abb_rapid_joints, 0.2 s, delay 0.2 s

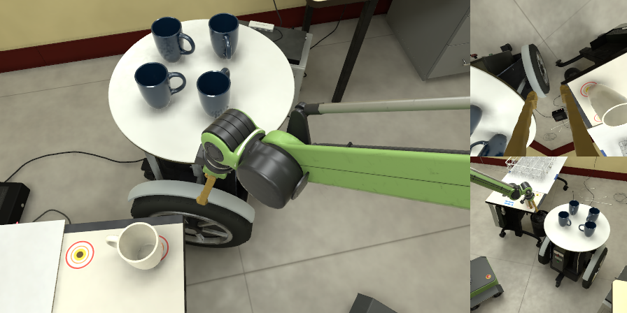R joints 5 31 131 5 75 -25, 816 -53 821, 24 6 -97, -31 95 -2, 50. Torso joints 125. Camera 546 218 1608, 29 -41 -86, -83 -55 -1
MoveAbsJ [5.5,31.4,130.6,4.8,75.4,-24.6], vmax, fine, tool0;
g_MoveTo 50.3;
Set_torso [125.4];

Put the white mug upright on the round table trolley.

MoveAbsJ [-0.6,34.6,121.1,2.3,80.2,-19.5], vmax, fine, tool0;
